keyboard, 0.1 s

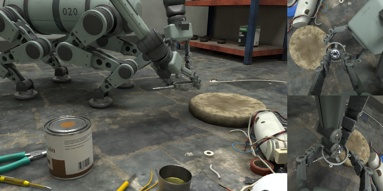R 144 249 897, 52 67 53, 80 -16 -58, 90. L 139 204 905, 14 96 -23, -92 5 -38, 30. Camera 361, 0 31 95, 100 -1 0

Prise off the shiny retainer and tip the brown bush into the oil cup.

R> a1 s6 k1 e1 x9 L> a1 r2 w5 x30
